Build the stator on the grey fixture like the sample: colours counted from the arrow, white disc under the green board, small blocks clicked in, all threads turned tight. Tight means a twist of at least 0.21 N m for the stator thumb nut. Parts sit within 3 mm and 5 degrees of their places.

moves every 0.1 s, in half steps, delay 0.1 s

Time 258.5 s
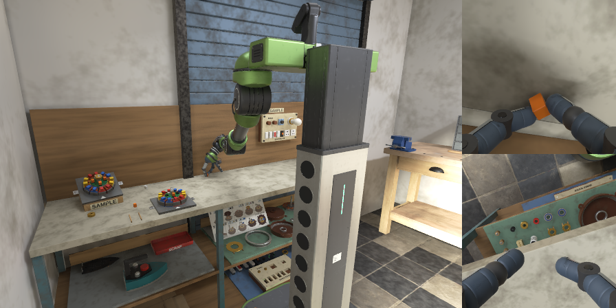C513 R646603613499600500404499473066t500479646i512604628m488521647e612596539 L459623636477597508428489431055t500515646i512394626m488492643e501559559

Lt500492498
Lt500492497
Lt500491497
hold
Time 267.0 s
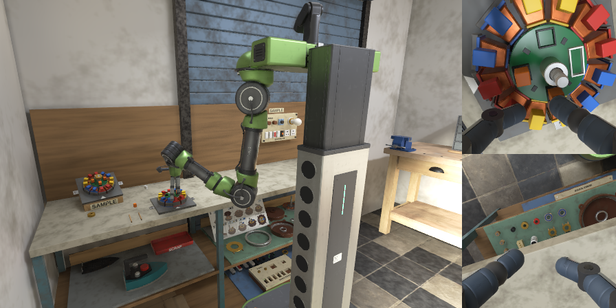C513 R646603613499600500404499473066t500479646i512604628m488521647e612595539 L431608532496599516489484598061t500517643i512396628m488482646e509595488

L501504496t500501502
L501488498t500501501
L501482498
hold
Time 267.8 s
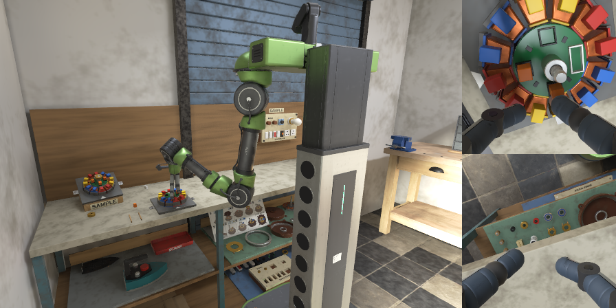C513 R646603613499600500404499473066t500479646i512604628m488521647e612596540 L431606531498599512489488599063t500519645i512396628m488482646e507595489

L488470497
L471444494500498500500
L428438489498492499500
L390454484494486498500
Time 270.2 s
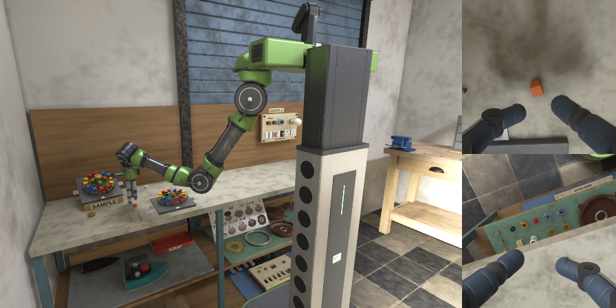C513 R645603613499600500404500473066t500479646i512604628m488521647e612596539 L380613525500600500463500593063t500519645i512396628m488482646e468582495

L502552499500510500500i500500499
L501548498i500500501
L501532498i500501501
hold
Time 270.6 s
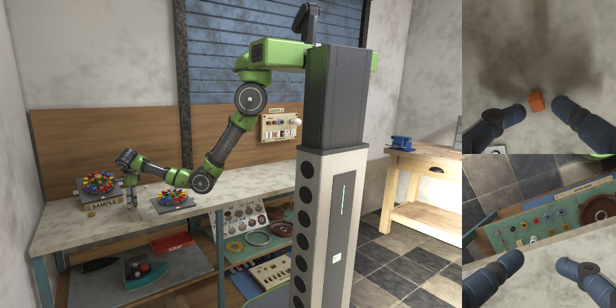C513 R645603613499600500404500473066t500479646i512604628m488521647e612596539 L380621525500600500467500594063t500519645i512396627m488482646e469582494

L502504499i500500501
hold
hold
hold
Lt500497501m500507497
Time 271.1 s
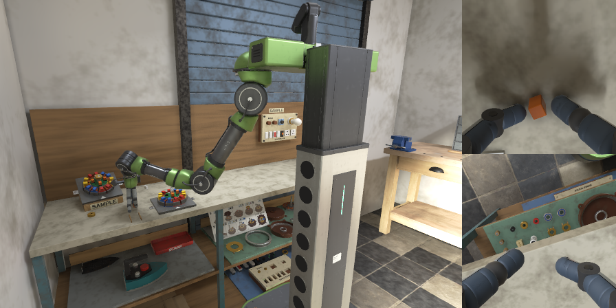C513 R645603613499600500404500473066t500479646i512604628m488521647e612596539 L380622525500600500467500595063t500519645i512396628m488482646e469582494

hold
Lt500497501m500507497
Lt500495500m500507497
Lm500507497
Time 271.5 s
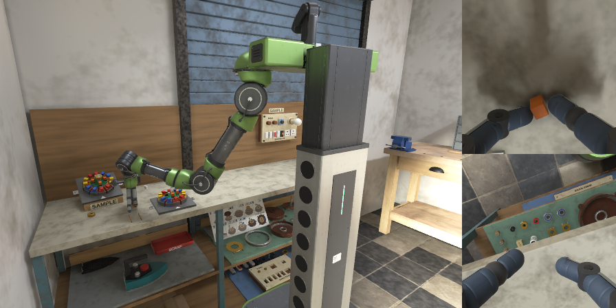C513 R645603613499600500404500473066t500479646i512604628m488521647e612596539 L380622525500600500467500595056t500516646i512396628m488489643e469582494

Lm500507497
Lt500496500m500507497
Lt500494499
Lt500493498
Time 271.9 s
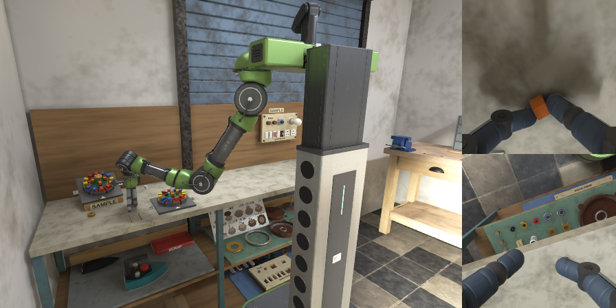C513 R645603613499600500404500473066t500479646i512604628m488521647e612596539 L380622525500600500467500595053t500514646i512396628m488492642e469582494

Lt500492497
Lt500491496
hold
hold
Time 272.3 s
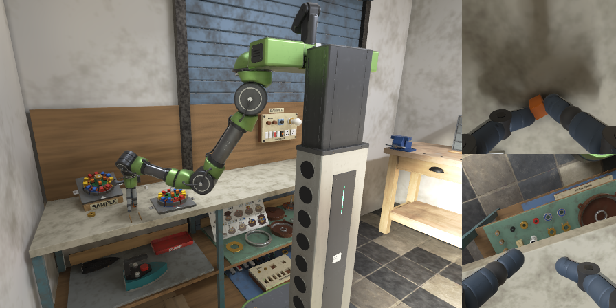C513 R645603613499600500404500473066t500479646i512604628m488521647e612596539 L380622525500600500467500595052t500512646i512396628m488490643e469582494

L502466499
L504430499500502500500
L510390501500508500500
L524370503500516500500
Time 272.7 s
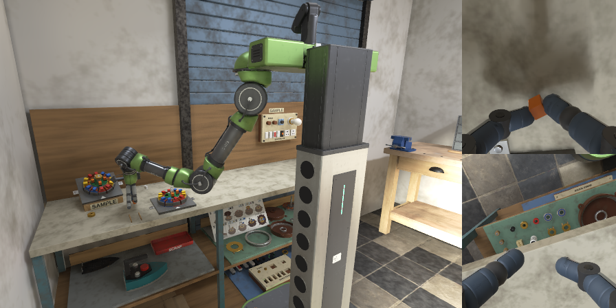C513 R645603613499600500404500473066t500479646i512604628m488521647e612596539 L380616525500600500468500595051t500512645i512396628m488490643e468582494

L560378508500522500500
L598404515500526500500
L631442522500530500500
L647474524500530500500
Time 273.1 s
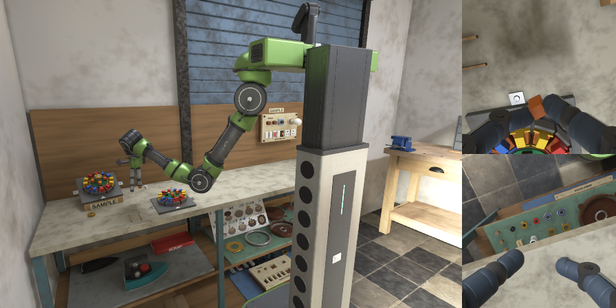C513 R645603613500600500404500473066t500479646i512604628m488521647e612596539 L390598527499600500480500598051t500512645i512396628m488490643e468581495

L647510522501528498500
L633540520499522498500
L596564514499514498500
L558572508
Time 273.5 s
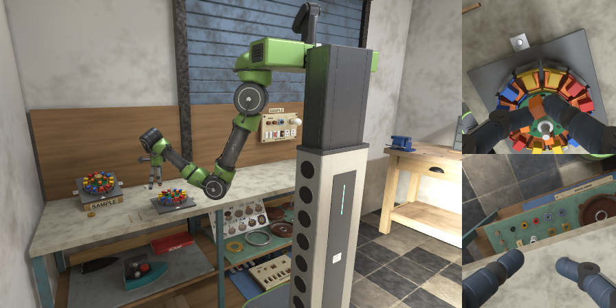C513 R646603613499600500404500473066t500479646i512604628m488521647e612596539 L412599530499600500494500600051t500512645i512396628m488490643e482589495

L526556503
hold
hold
hold
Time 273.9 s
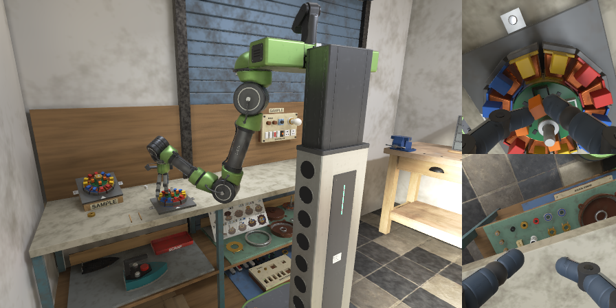C513 R646603613499600500404499473066t500479646i512604628m488521647e612596540 L417608531500600500496500600051t500512645i512396628m488490643e491592493

hold
hold
L498502499510524503500
L497506503519544505500
L497508503517542505500
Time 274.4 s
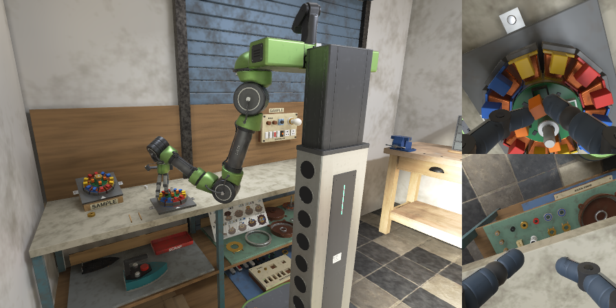C513 R646603613499600500404499473066t500479646i512604628m488521647e612596539 L417608531500600501499499600051t500512645i512396628m488490643e492592493

L498508499
L500506500
L502506499502504499500
L502506499
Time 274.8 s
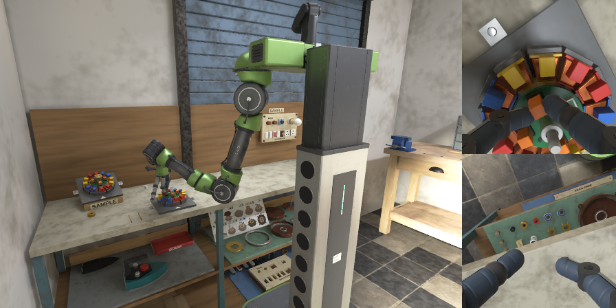C513 R645603613499600500404499473066t500479646i512604628m488521647e612596539 L416610532498600508517492598051t500512645i512396628m488490643e491592492

hold
L501504498
L501502498500498500500
L503500497500492500500
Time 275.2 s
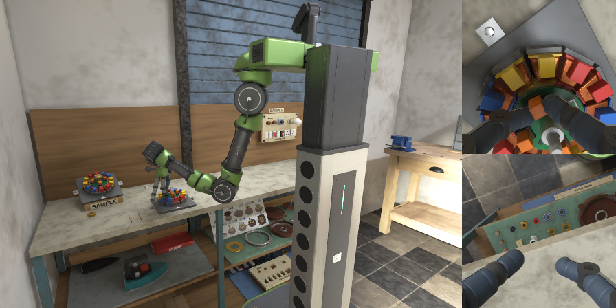C513 R646603613499600500404499473066t500479646i512604628m488521647e612596539 L417611532499600509518491598051t500512645i512396628m488490643e491592492

L504498495500486500500
L504498495499480502500
L504498493499480502500
L504500495500486500500
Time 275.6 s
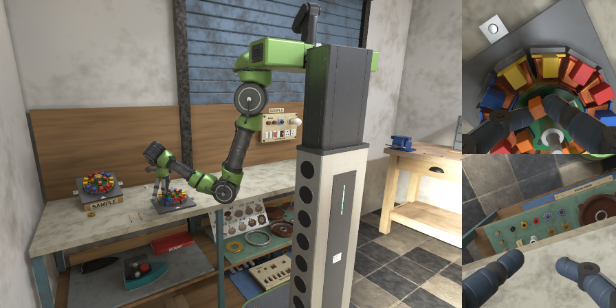C513 R646603613499600500404499473066t500479646i512604628m488521647e612596539 L417611532499600509512491599051t500512645i512396628m488490643e492592492

L503500497500492500500
hold
L501498498
hold
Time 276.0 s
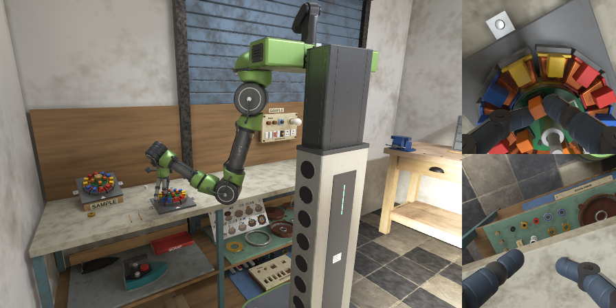C513 R646603613499600500404499473066t500479646i512604628m488521647e612596539 L417611531498600508505492600051t500511645i512396628m488490643e494593492

hold
hold
Lt500504499m500497499
Lt500503499
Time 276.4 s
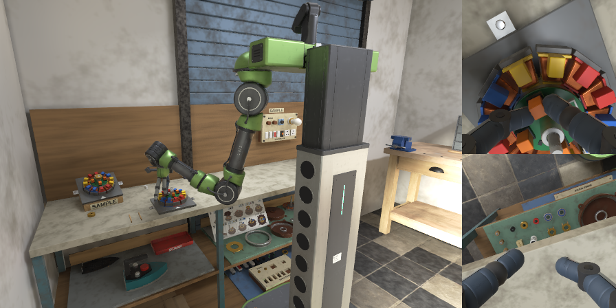C513 R646603613499600500404499473066t500479646i512604628m488521647e612596540 L417611531498600508505492600051t500511645i512396628m488490643e494593492

Lt500503499m500497499
Lt500504499m500497499
Lt500505501m500495501
Lm500496502
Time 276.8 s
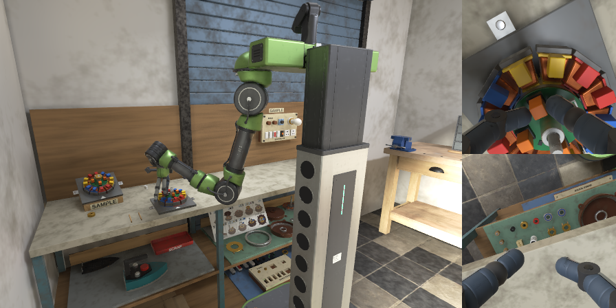C513 R646603613499600500404499473066t500479646i512604628m488521647e612596540 L417611531498600508505492600056t500515644i512396628m488487642e494593492

Lm500499501
Lm500501501
Lm500502501
hold
Lm500500501
Lm500499501
Lm500499501
Lm500499501
L501492498502498501500m500498502
L502476499502492499500
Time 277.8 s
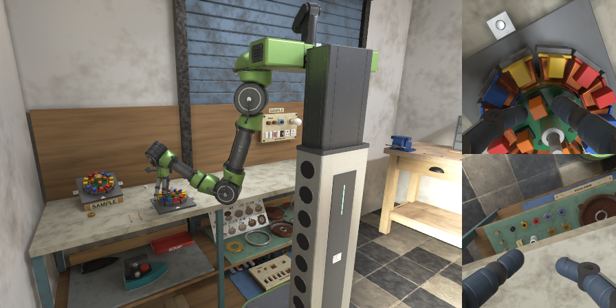C513 R646603613499600500404499473066t500479646i512604628m488521647e612596540 L417611531498600508505492600062t500519645i512396628m488484645e494593492

L505468489504484499500
L511470474507472498500
L513482466507468496500
L512494470505472495500
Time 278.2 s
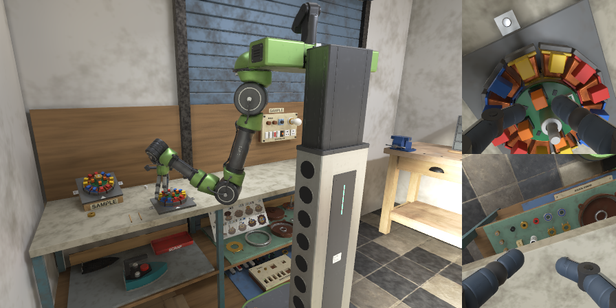C513 R645603613499600500404499473066t500479646i512604628m488521647e612596540 L417607530498599510497490599063t500519645i512396628m488482647e494593491

L508504479505480497500
L505508489
L502514494
L501518496
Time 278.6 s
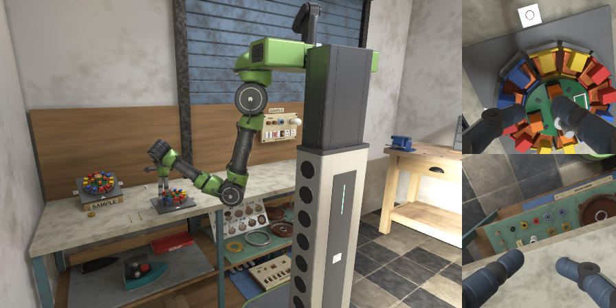C513 R646603613499600500404499473066t500479646i512604628m488521647e612596540 L419607526498599513484487598063t500519645i512396628m488482647e498594489

L502524499
L503530497t500500501
L502536499
L501542496t500500502
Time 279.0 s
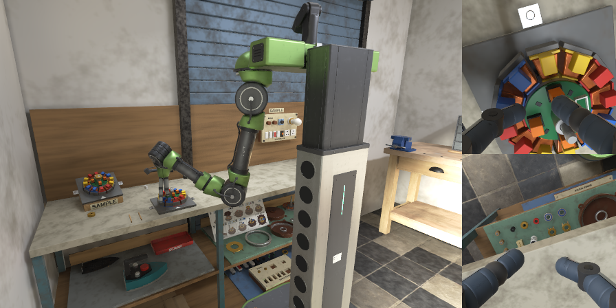C513 R646603613499600500404499473066t500479646i512604628m488521647e612595539 L419608526497599514484485598063t500519644i512396628m488482647e500594489

L501544496
L501544496
L501536498
L501520498
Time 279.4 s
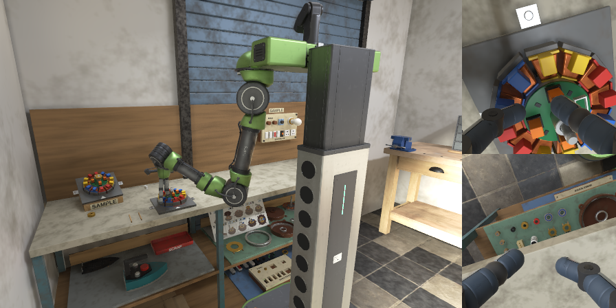C513 R647603613499600500404499473066t500479646i512604628m488521647e612595539 L419608526495598517484483597062t500518644i512396628m488482647e500594489

L501504498
L501488498t500500501
L502482499
hold
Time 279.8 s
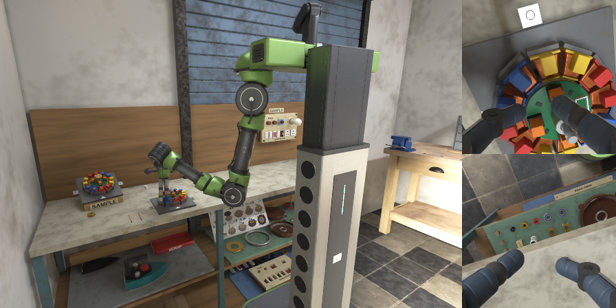C513 R646603613499600500404499473066t500479646i512604628m488521647e612596540 L419608526497599515483485597063t500519645i512396628m488482647e499594489

L502486499
hold
hold
hold
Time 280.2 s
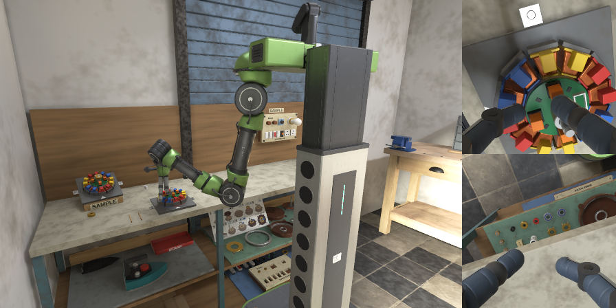C513 R646603613499600500404499473066t500479646i512604628m488521647e612596540 L419606526498599514484486598062t500519645i512396628m488482647e498594489

hold
hold
Lt500507501m500494500
Lt500507500
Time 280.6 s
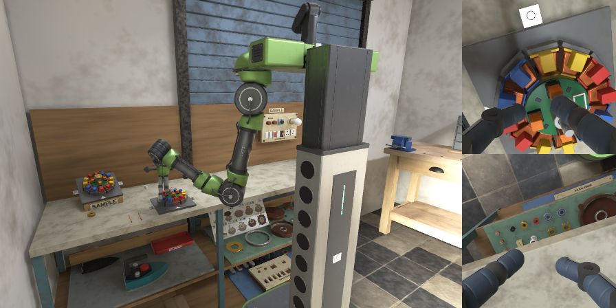C513 R645603613499600500404499473066t500479646i512604628m488521647e612596540 L419606526498599513484486598062t500519645i512396628m488482647e498594489

Lm500494500
hold
hold
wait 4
L496470507
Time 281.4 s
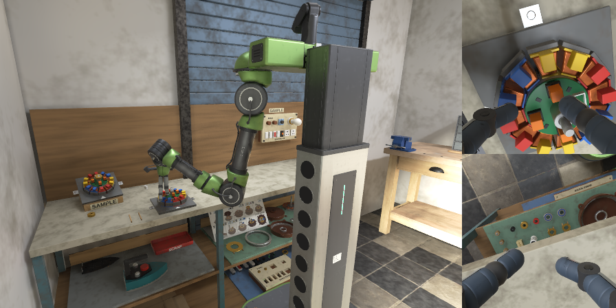C513 R646603613499600500404499473066t500479646i512604628m488521647e612596540 L419606526498599513484486598073t500525645i512396628m488475647e498594489

L484446520498498499500
L459438551499494496500
L436452582500490492500
L417472606501484490500
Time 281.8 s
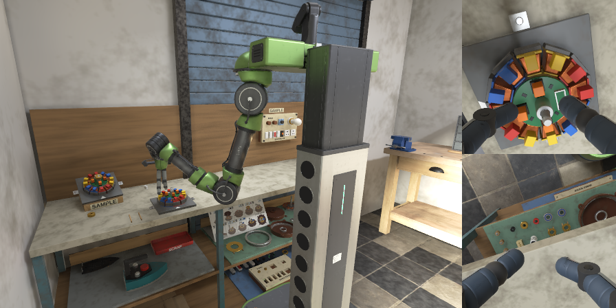C513 R646603613499600500404499473066t500479646i512604628m488521647e612596540 L415599531499599513482487597073t500525645i512396628m488475647e492592491

L408486616501480488500
L407494619501478488500
L406496621502476486500
L404496621502476486500
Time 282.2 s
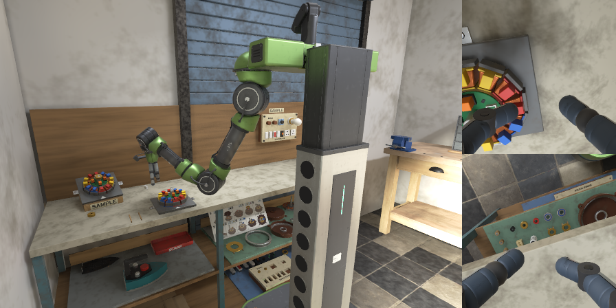C513 R645603613499600500404500473066t500479646i512604628m488521647e612596540 L400597549505599513470489595073t500526645i512396628m488475647e476585500

L404498621504476487500
L404502621504476487500
L407512618503476488500
L417538604505478491500
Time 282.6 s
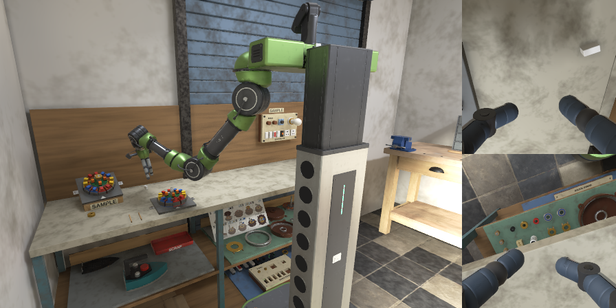C513 R645603613499600500404499473066t500479646i512604628m488521647e612596539 L384597570512598515457492590073t500526645i512396628m488475647e461574510

L435568584504482493500
L459586551504488495500
L480586526502492499500
L494560507
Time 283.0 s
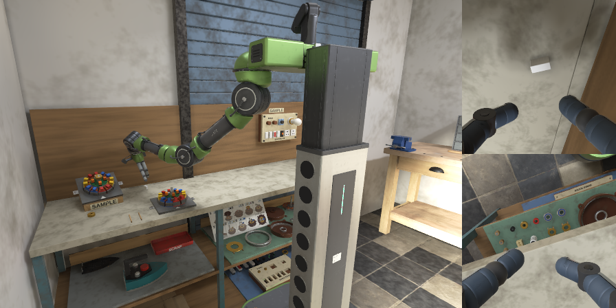C513 R645603613499600500404499473066t500479646i512604628m488521647e612596539 L374607583516597518449493585073t500526645i512396628m488475647e452561519

L500534500
hold
hold
hold
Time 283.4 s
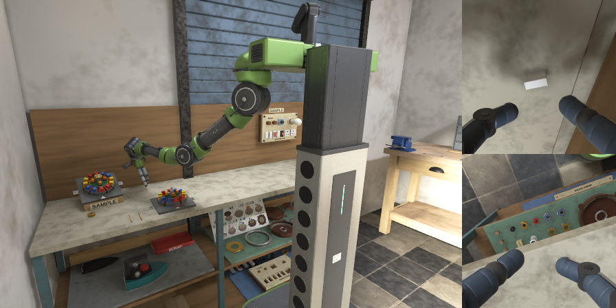C513 R645603613499600500404499473066t500479646i512604628m488521647e612596539 L373613584515597518447492585073t500526645i512396628m488475647e451561519

hold
L501520496
L501540496500502500500
L499552496
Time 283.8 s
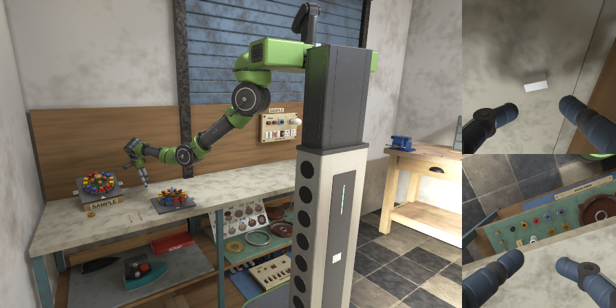C513 R645603613499600500404499473066t500479646i512604628m488521647e612596539 L373615583515597518447492585073t500526645i512396628m488475647e451561519

L499548498
L501532498
hold
hold
